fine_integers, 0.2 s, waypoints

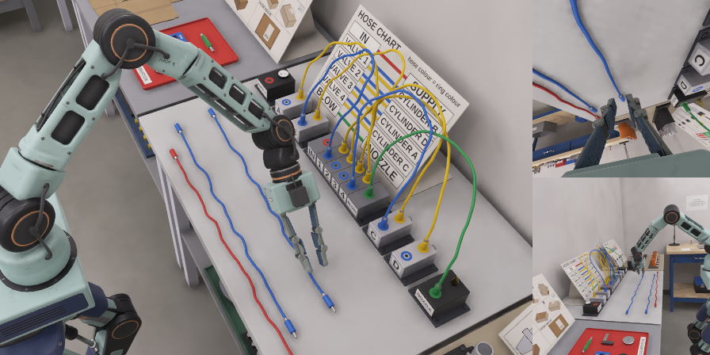R 541 -194 62, 1 -68 -74, 100 -4 5, 24. Base. Camera 149 -757 1121, 29 58 -76, 90 -44 0
54135,-19376,6209,18290,17237,-6618,2419,0,0,0

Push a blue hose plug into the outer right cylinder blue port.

54053,-20897,4809,17590,17551,-7203,2419,-41,-4,5
